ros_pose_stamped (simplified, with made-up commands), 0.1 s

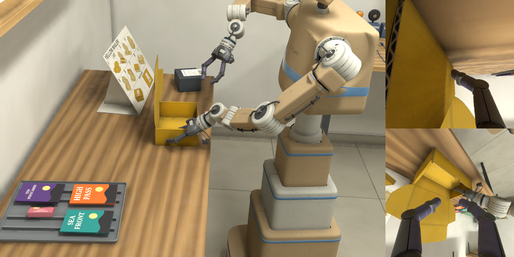R 378 -211 205, 50 40 -77, -63 78 0, 36, tips 0 -26 146, 0 26 147. L 540 -23 29, 80 -18 -57, 22 98 1, 3, tips 0 9 145, 0 -11 144. Base. Camera 596 1700 1048, -7 -87 -49, -100 7 3
right_pose: {position: {x: 0.3783, y: -0.2111, z: 0.2047}, orientation: {x: -0.312, y: 0.886, z: 0.114, w: 0.323}}
right_gripper: {position: 0.0356}
right_thumb: {thumb_x: 0.0000, thumb_y: -0.0261, thumb_z: 0.1463}
right_index: {index_x: 0.0000, index_y: 0.0261, index_z: 0.1468}
left_pose: {position: {x: 0.5396, y: -0.0228, z: 0.0286}, orientation: {x: 0.101, y: 0.882, z: -0.047, w: 0.459}}
left_gripper: {position: 0.0031}
left_thumb: {thumb_x: 0.0000, thumb_y: 0.0086, thumb_z: 0.1447}
left_index: {index_x: 0.0000, index_y: -0.0111, index_z: 0.1445}
base: {forward: 0.0000, left: 0.0000, turn_left: 0.000}

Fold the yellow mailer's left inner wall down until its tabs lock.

right_pose: {position: {x: 0.3786, y: -0.2109, z: 0.2045}, orientation: {x: -0.312, y: 0.886, z: 0.115, w: 0.323}}
right_gripper: {position: 0.0360}
right_thumb: {thumb_x: 0.0000, thumb_y: -0.0263, thumb_z: 0.1463}
right_index: {index_x: 0.0000, index_y: 0.0264, index_z: 0.1469}
left_pose: {position: {x: 0.5392, y: -0.0254, z: 0.0313}, orientation: {x: 0.104, y: 0.885, z: -0.047, w: 0.452}}
left_gripper: {position: 0.0036}
left_thumb: {thumb_x: 0.0000, thumb_y: 0.0107, thumb_z: 0.1447}
left_index: {index_x: 0.0000, index_y: -0.0131, index_z: 0.1445}
